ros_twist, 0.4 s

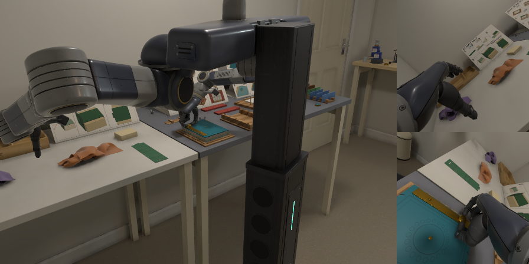R 463 -319 39, 1 5 -100, 24 97 5, 8, tips 18 31 106, 18 63 108, 7 44 64, -9 41 57, -21 40 52. L 472 362 223, 47 -28 -84, -72 43 -55, 96, tips 15 12 123, 21 -106 124, 4 -106 125, -13 -107 122, -28 -104 102. Base. Camera -440 761 583, 57 -73 -38, -79 -61 -2

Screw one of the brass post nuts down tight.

right_twist: {linear: {x: 0.000, y: -0.005, z: 0.001}, angular: {x: -0.01, y: 0.00, z: -1.58}}
right_gripper: {position: 0.000}
right_thumb: {thumb_x: 0.000, thumb_y: 0.000, thumb_z: 0.000}
right_index: {index_x: 0.000, index_y: 0.000, index_z: 0.000}
right_middle: {middle_x: 0.000, middle_y: 0.003, middle_z: -0.001}
right_ring: {ring_x: -0.002, ring_y: 0.002, ring_z: 0.000}
right_little: {little_x: -0.002, little_y: 0.004, little_z: -0.004}
left_twist: {linear: {x: 0.000, y: 0.000, z: 0.000}, angular: {x: 0.00, y: 0.00, z: 0.00}}
left_gripper: {position: 0.096}
left_thumb: {thumb_x: 0.000, thumb_y: 0.000, thumb_z: 0.000}
left_index: {index_x: 0.000, index_y: 0.000, index_z: 0.000}
left_middle: {middle_x: 0.000, middle_y: 0.000, middle_z: 0.000}
left_ring: {ring_x: 0.000, ring_y: 0.000, ring_z: 0.000}
left_little: {little_x: 0.000, little_y: 0.000, little_z: 0.000}
cmd_vel: {linear: {x: 0.000, y: 0.000}, angular: {z: 0.000}}
